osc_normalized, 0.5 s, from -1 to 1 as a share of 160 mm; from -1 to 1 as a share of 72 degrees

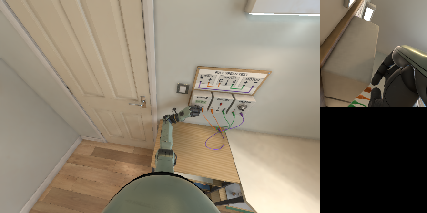R 647 -288 281, 4 -100 -7, -24 -7 97, 0, tips 17 44 128, 25 68 131, 8 54 76, -14 51 67. Base. Camera 112 1 854, 71 1 -70, 2 -100 0

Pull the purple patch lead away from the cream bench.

[-0.492, 0.134, -0.084, 0.060, 0.016, -0.024, 0.84, 0.032, -0.048, 0.010, -0.008, 0.046, -0.002, -0.006, -0.004, 0.071, 0.000, -0.018, 0.072, 0.000, 0.000, 0.000]
